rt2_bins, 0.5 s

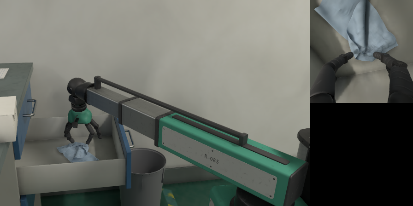R 514 -691 465, -3 -17 -98, 98 -20 0, 47, tips 19 -26 149, 18 37 147, -18 72 147, -18 -71 147. Camera 459 675 1180, -17 -91 -38, -99 16 4

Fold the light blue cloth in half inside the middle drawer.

0 128 128 126 128 128 128 179 128 131 127 128 128 128 128 128 128 128 128 128
